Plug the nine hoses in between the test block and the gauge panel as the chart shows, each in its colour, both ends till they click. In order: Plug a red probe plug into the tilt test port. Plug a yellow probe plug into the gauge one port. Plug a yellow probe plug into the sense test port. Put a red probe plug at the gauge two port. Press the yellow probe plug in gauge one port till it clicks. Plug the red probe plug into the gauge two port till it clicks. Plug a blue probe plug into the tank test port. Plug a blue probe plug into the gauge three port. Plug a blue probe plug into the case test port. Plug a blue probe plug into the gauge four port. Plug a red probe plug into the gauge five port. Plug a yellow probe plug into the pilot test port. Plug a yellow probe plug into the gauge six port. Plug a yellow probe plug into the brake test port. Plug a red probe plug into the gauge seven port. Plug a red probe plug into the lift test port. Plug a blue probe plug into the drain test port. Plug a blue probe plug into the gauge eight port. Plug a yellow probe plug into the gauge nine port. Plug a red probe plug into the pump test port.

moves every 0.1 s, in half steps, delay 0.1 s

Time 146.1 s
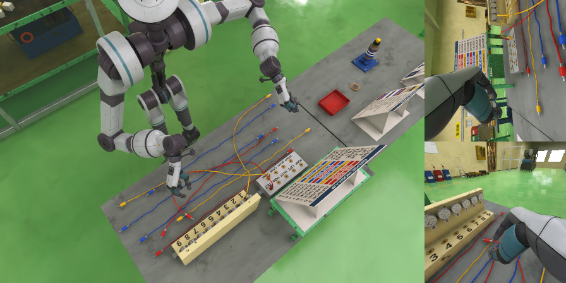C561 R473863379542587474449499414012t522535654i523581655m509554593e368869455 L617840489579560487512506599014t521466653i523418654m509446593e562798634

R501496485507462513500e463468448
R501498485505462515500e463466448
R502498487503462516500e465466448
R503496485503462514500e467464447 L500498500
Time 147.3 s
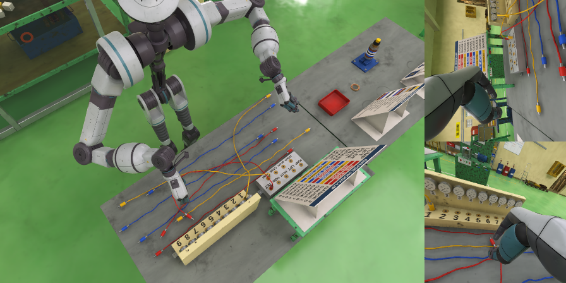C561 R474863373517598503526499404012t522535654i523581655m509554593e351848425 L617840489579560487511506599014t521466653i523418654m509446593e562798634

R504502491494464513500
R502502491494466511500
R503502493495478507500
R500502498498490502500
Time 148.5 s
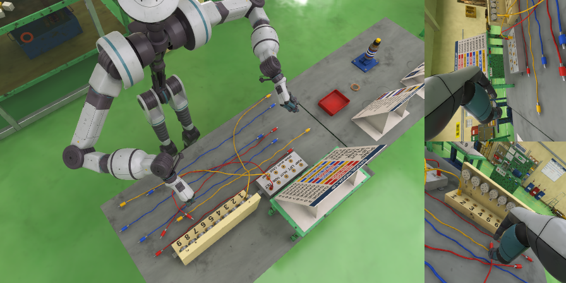C561 R474864370500600498566499425012t522535654i523581655m509554593e347836414 L617840489579560487511506599014t521466653i523418654m509446593e562798634

R501506494488462511500
R501504494487462509500
R501506494489462508500
R501506494489462506500
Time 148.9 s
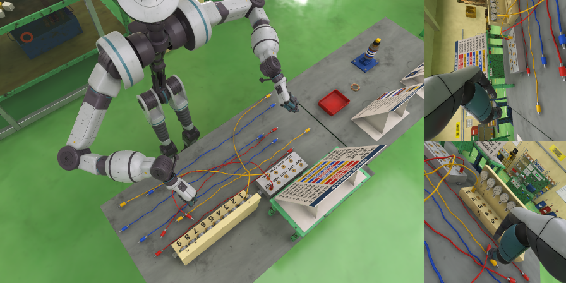C561 R474865368494599488584499446012t522535654i523581655m509554593e344830409 L617840489579560487511506599014t521466653i523418654m509446593e562798634

R501508494487464505500
R501508494485464505500
R501510494487462505500
R499508494486462503500
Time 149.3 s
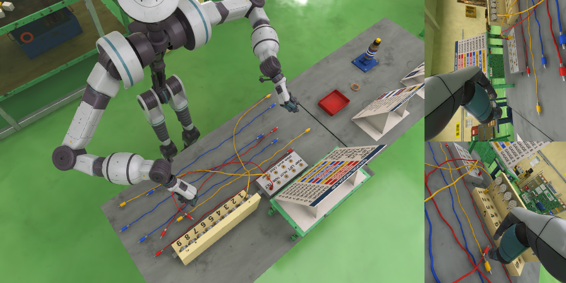C561 R475867366494597477595499469012t522535654i523581655m509554593e341825406 L617840489579560487511506599014t521466653i523418654m509446593e562798634

R499510494486462501500
R499510494486464501500
R499512494486462501500
R497512494485462499500
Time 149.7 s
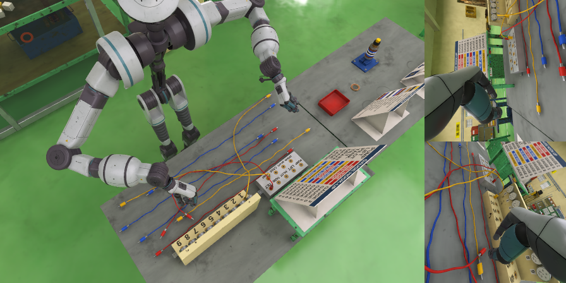C561 R475869365500594466600499495012t522535654i523581655m509554593e338819404 L617840489579560487512506599014t521466653i523418654m509446593e562798634

R497512493485462497500
R496512491485464497500
R497512493485464497500
R497514493485462495500
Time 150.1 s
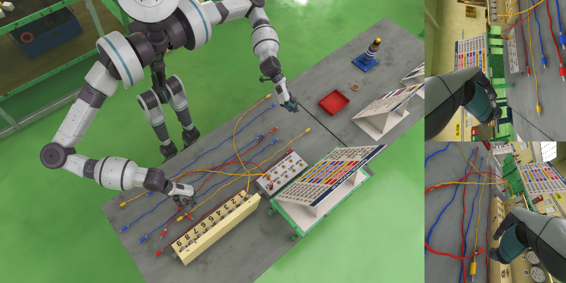C561 R475871363511590457598498522012t522535654i523581655m509554593e335812403 L617840489579560487512506599014t521466653i523418654m509446593e562798634

R497514493487462494500
R496514491486462492500
R498514490486462492500
R496516491488462492500
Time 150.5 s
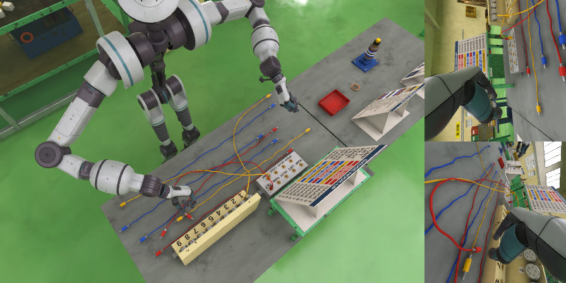C561 R475873361527584453588498547012t522535654i523581655m509554593e332806401 L617840489579560487512506599014t521466653i523418654m509446593e562798634

R496516491488462490500
R496518489488462490500
R496518491488462490500
R496516491489462488500
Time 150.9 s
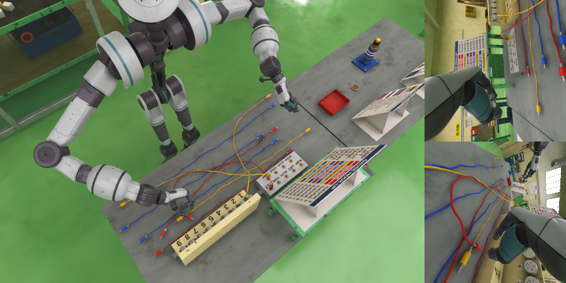C561 R475876359544578455573498568012t522535654i523581655m509554593e332804400 L617840489579560487512506599014t521466653i523418654m509446593e562798634

R498516488489462488500
R498514490492470489500
hold
hold
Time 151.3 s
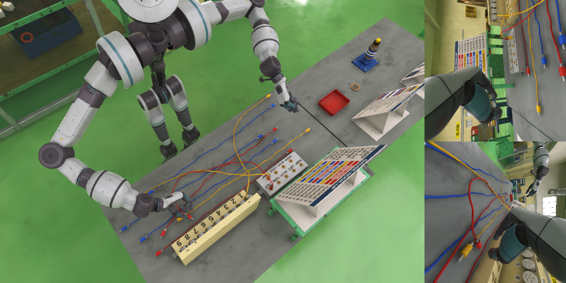C561 R475879357560571462555498583012t522535654i523581655m509554593e334811402 L617840489579560487512506599014t521466653i523418654m509446593e562798634

R500500500
hold
hold
hold
R500520498500498502500t500502500i500499500
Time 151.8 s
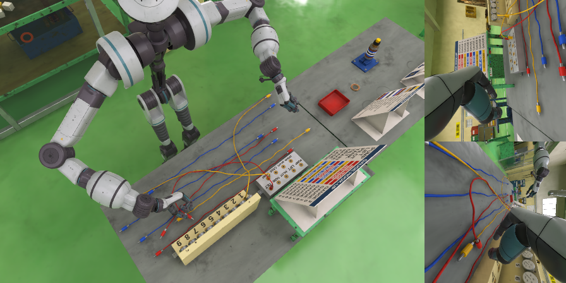C561 R475879357559571462555498583012t522535654i523581655m509554593e334811402 L617840489579560487512506599014t521466653i523418654m509446593e562798634

R499540496503496504500t500506499i500496499m500500498
R499550496t500501500i500499500m499500500
R499544496i500499500m500500501
R500534498m500500501
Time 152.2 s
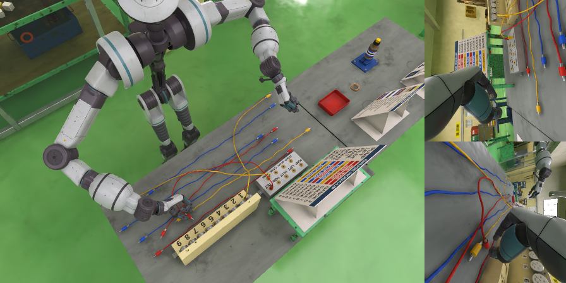C561 R475886357559572464554498584008t522538653i523579654m508554592e336815403 L617840489579560487511506599014t521466653i523418654m509446593e562798634

R500526500
R500522500
R500522500e506506501
R500516500
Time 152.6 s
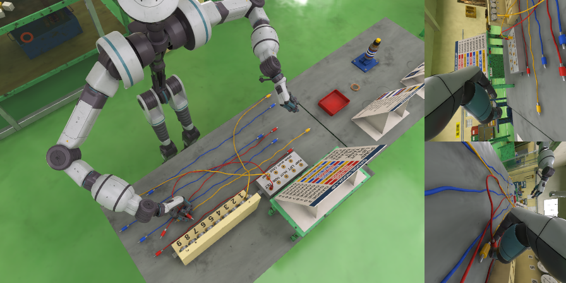C561 R475891357559572464554498584010t521537653i523579655m509554593e338818404 L616840489579560487512506599014t521466653i523418654m509446593e562798634

Rt501505500i500498501
Rt501506500i501496501
hold
Rt501506500i501493500
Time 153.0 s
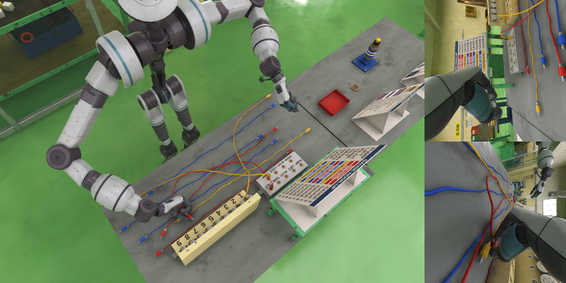C561 R475891357560572464554497584005t521541654i523578656m509554593e338818404 L616840489579560487512506599014t521466653i523418654m509446593e562798634

Rt500505500i501492500
Rt500505500i501491499
Rt501505498i502491497
Rt502514495i503482494m500500496
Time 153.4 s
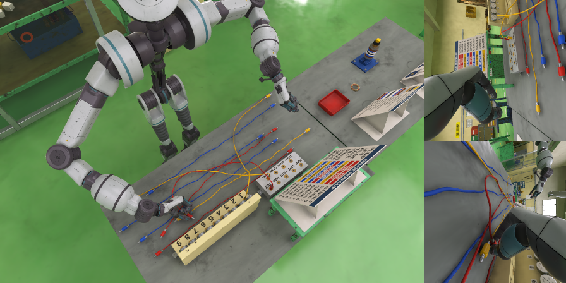C561 R475891357560572465554497584001t521543654i523576657m509554593e338818404 L616840489579560487512506599014t521466653i523418654m509446593e562798634

Rt503523491i505474489
Rt503524491i505472489m500499496
R499512496i505471489m500500496
R499502496t503523491m500500496
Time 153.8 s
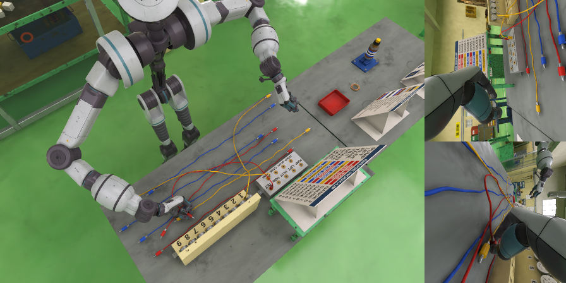C561 R475891357560572465553496584000t521546653i524575656m509554589e338818404 L617840489579560487511506599014t521466653i523418654m509446593e562798634

R500490498m500500496
R498478500m500500496
R498460511498504500500t502521492i504475490m500500496
R493446528498508500500t502515495i503482494m500500496
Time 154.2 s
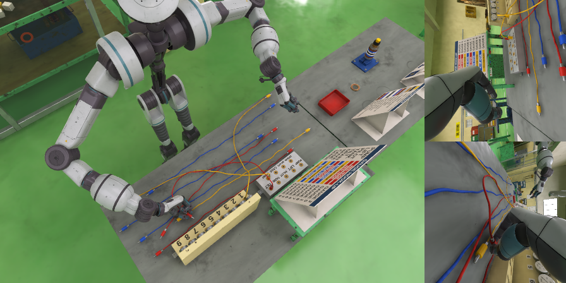C561 R475888357559572464554498584000t521545653i524574656m509554584e337817404 L617840489579560487512506599014t521466653i523418654m509446593e562798634

R493446536500514500500t501511497i502486496m500500496
R496456533500520502500m500501497
R499468529500526500500e472450493
R501470524500526500500m500501499
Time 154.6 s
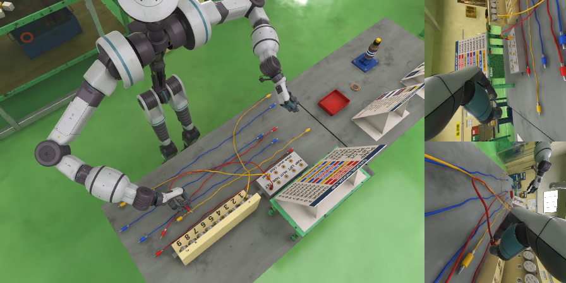C561 R474878363554573457563499577000t521544653i524574656m509555579e330808404 L616840489579560487512507599014t521466653i523418654m509446593e562798634

R501470524500526500500t502514495i503485495
R503468524500526500500t502517494i503483494
R503472528500526498500t502513496i502487496
R505472527502526498500
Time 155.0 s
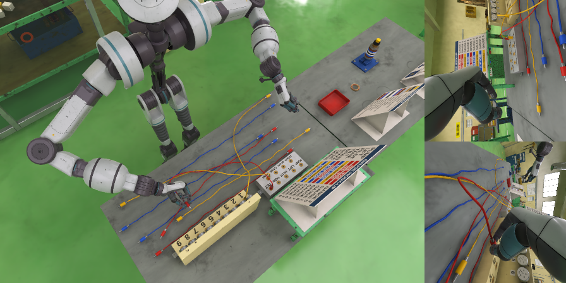C561 R474872367545572447577499564000t521544653i524574656m509556579e326799402 L617840489579560487512506599014t521466653i523418654m509446593e562798634

R505474526502526500500
R506474521502526502500
R508476521504526501500t502514496i502486496
R510474520505528503500t502517495i503483495
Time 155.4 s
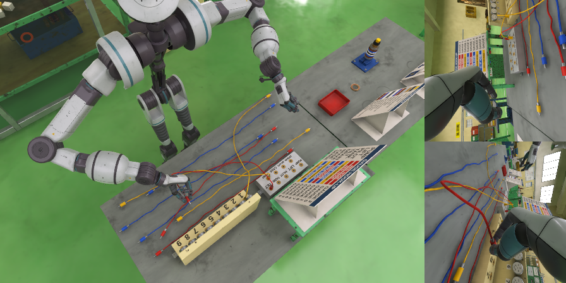C561 R474867372535573441587498549001t521544653i524574656m509556579e324803406 L617840489579560487512506599014t521466653i523418654m509446593e562798634

R510476520507528503500t502514496i502486495
R510476518509528504500t502516495i503483494
R509478515511528504500t502515496i502485495
R511478514513528506500t502516495i503483495
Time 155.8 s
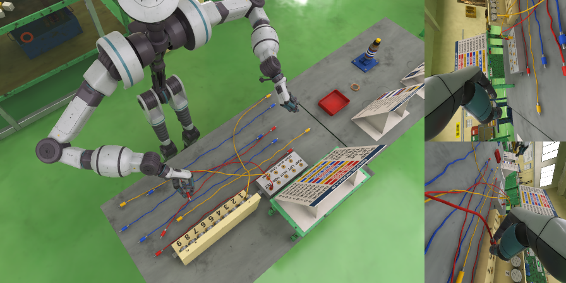C561 R475862376522577440595498532000t521544653i524574656m509556579e327814410 L617840489579560487512506599014t521466653i523418654m509446593e562798634

R513480516513526504500t502519493i503481493
R515480515513526504500t503521492i504478492
R511486512511522502500t503519493i503480493
R505492507t503521492i504479492
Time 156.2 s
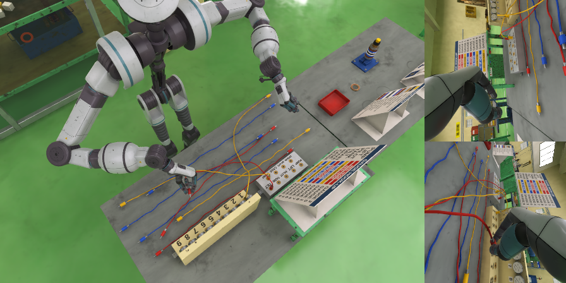C561 R477859378511582444599498516000t521544653i524574656m509556579e334824412 L617840489579560487511506599014t521466653i523418654m509446593e562798634

Rt503519493i503480493
Rt502512496i502487496
hold
R502500502502502500500t502513496
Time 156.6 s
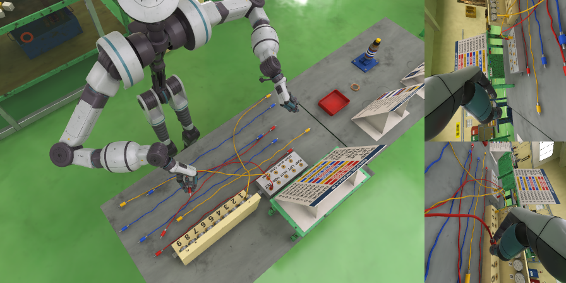C561 R478857379508584446599498511000t521544653i524574656m509556579e336826412 L616840489579560487512506599014t521466653i523418654m509446593e562798634

R505492505506510501500
R510486510511520502500
R514484511513526502500t502515496i502486496
R517486513514528499500
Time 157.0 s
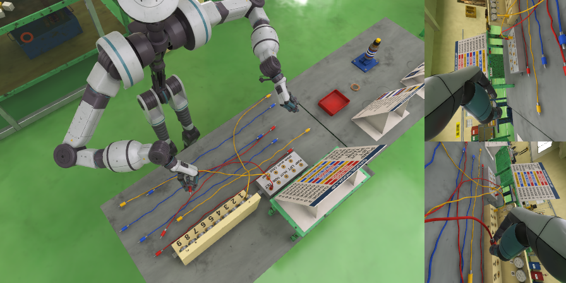C561 R479856381503586450600498502001t521544653i524574656m509556579e339829412 L616840489579560487511506599014t521466653i523418654m509446593e562798634

R514484511514526499500t503517495i503484495
R514484511514526499500t503515495i503485495
R514486509514526499500t502513496i502487496
R516488509514528497500t502515495i502484495
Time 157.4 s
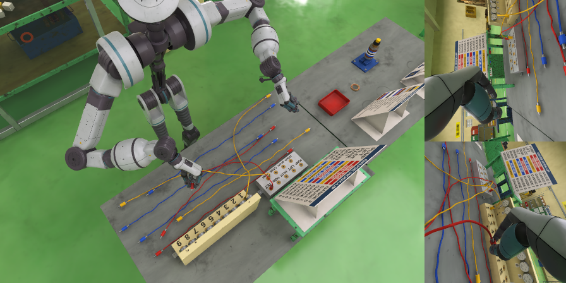C561 R481853383495591459599498483000t522544653i524574656m509556579e349837413 L617840489579560487511506599014t521466653i523418654m509446593e562798634

R516490507512528498500t502513496i501487496
R516490507512528498500
R516490507514526497500t503515495i503484495
R516492507513526495500t502513496i502487496
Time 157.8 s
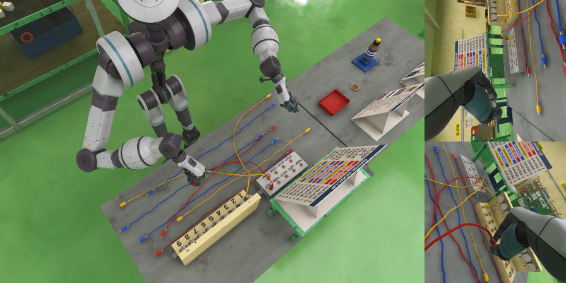C561 R484851385490595469593498464000t522544653i524574656m509556579e359844414 L617840489579560487511506599014t521466653i523418654m509446593e562798634

R517492505511526494500
R517494505511526494500
R517494505511526494500
R517496505511526494500
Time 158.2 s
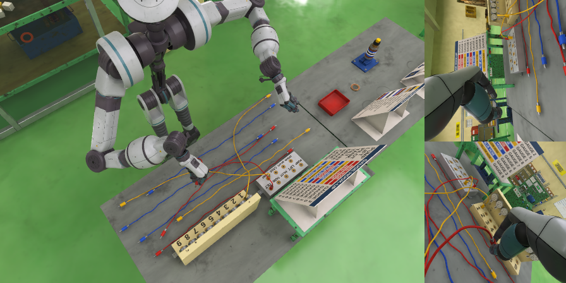C561 R487850387490597480585498448000t522544653i524574656m509556579e369849416 L617840489579560487511506599014t521466653i523418654m509446593e562798634

R517496503511528492500
R515498503511528492500
R515498503511526492500
R517500503509526492500t502514496i502485496
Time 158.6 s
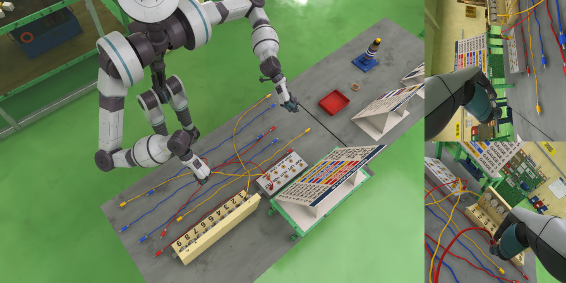C561 R491849388493599490574499432000t522544653i524574656m509556579e377854420 L617840489579560487511506599014t521466653i523418654m509446593e562798634

R518500501508526490500t502513496i502487496
R518500501508526490500t502514495i502485495
R518500499508526490500t502513496i502487496
R518502499508526488500
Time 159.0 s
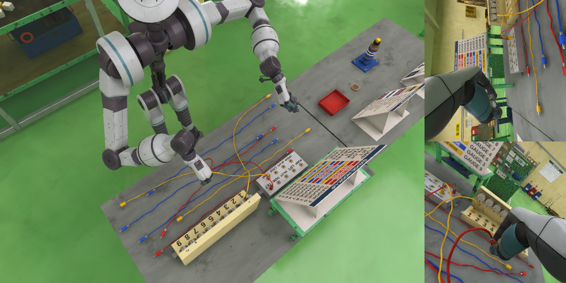C561 R495849389498600497560499420000t522544653i524574656m509556579e384859424 L617840489579560487511506599014t521466653i523418654m509446593e562798634

R516504499506526489500
R516504499506526489500
R518504497506528489500
R520506496506528487500
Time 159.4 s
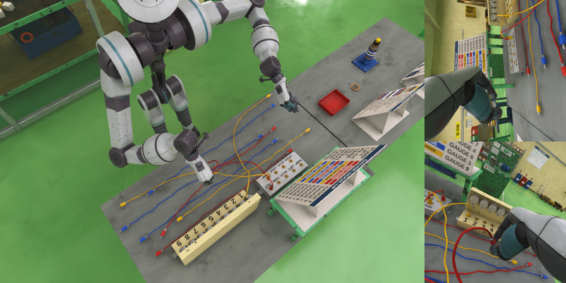C561 R498850388507600502544499410000t522544653i524574656m509556579e391863429 L617840489579560487511506599014t521466653i523418654m509446593e562798634

R520506496504526487500t502514496i502486496
R520508496504526487500t503517495i503483495
R520508496504526487500t502513496i502487496
R519510494502526487500e522512528
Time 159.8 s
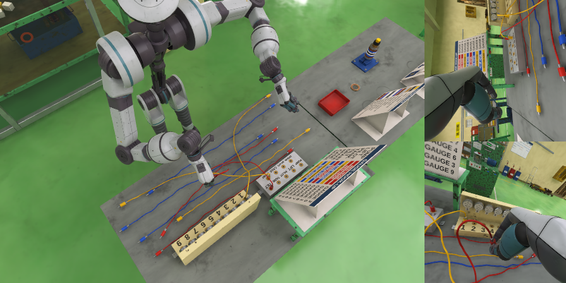C561 R503851387516599504526500404000t522545653i524575656m509556579e397866436 L617840489579560487511506599014t521466653i523418654m509446593e562798634

R519508492502526487500t502515495i502484495e519510527
R519510492501528485500t502514495i502485495
R519512492501528485500t502513496i502487496
R521512492499526486500i503485495
